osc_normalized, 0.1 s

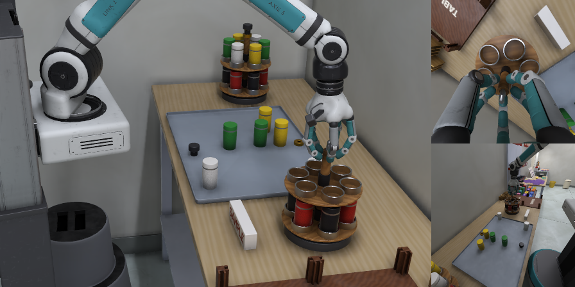R 583 -285 223, 7 -6 -100, 31 95 -4, 30, tips 0 -23 147, 22 -7 147, 13 18 146, -13 19 147, -22 -7 147. Base. Camera -131 -1327 873, 34 82 -46, 93 -37 3

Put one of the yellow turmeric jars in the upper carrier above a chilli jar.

[0.000, 0.002, 0.012, 0.000, 0.000, 0.000, 0.62, 0.000, 0.000, 0.000, 0.000, 0.000, 0.000, 0.000, 0.000, 0.000, 0.000, 0.000, 0.000, 0.000, 0.000, 0.000, 0.000, 0.000, 0.000]
